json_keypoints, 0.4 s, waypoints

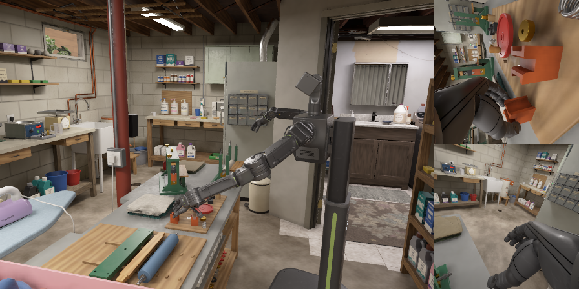R 575 -503 312, 36 30 -88, 74 -67 7, 64, tips 13 1 104, 18 77 106, 3 78 106, -10 78 102, -23 77 91. L 544 560 51, 67 23 -71, -32 95 0, 37, tips 13 -15 104, 18 -64 105, 3 -64 105, -10 -65 102, -23 -67 92. Base. Camera -245 1649 667, 46 -87 -20, -88 -47 2
{"right": {"points": [532.1, -539.9, 417.8, 543.8, -475.3, 308.9, 606.0, -531.6, 314.6], "thumb": [12.5, 0.7, 104.3], "index": [18.1, 76.9, 105.9], "middle": [3.4, 78.1, 105.6], "ring": [-10.3, 78.0, 102.0], "little": [-22.7, 76.6, 91.1]}, "left": {"points": [463.9, 532.1, 135.8, 535.1, 586.3, 51.1, 553.5, 532.8, 51.1], "thumb": [12.8, -14.9, 104.1], "index": [17.7, -64.3, 105.0], "middle": [3.5, -63.8, 104.8], "ring": [-10.4, -65.0, 102.0], "little": [-22.6, -66.7, 91.8]}, "base": [0.0, 0.0, 0.000]}

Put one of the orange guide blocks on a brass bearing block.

{"right": {"points": [532.0, -540.0, 417.1, 543.7, -475.5, 308.2, 605.9, -531.7, 314.0], "thumb": [12.5, 0.8, 104.3], "index": [18.1, 77.0, 105.9], "middle": [3.3, 77.9, 105.6], "ring": [-11.2, 78.0, 102.1], "little": [-23.3, 79.6, 89.7]}, "left": {"points": [463.8, 530.6, 126.3, 533.9, 586.1, 41.3, 553.1, 532.7, 41.2], "thumb": [12.9, -14.6, 104.2], "ring": [-10.4, -64.8, 102.0], "little": [-22.7, -67.4, 91.8]}, "base": [0.0, 0.0, -0.001]}
